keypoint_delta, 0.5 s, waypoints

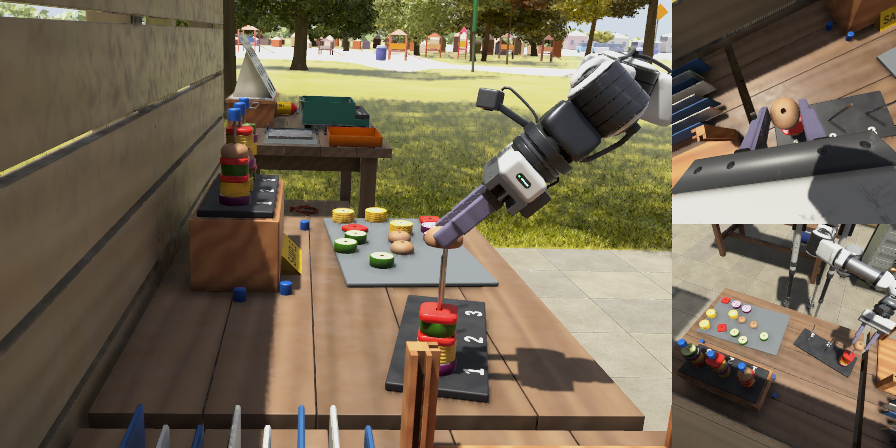R 137 216 788, -69 71 14, 19 -1 98, 40. Base. Camera 403, 1 26 97, 100 -3 0

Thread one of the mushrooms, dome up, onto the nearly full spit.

R501505502500500504498500495 B500500500
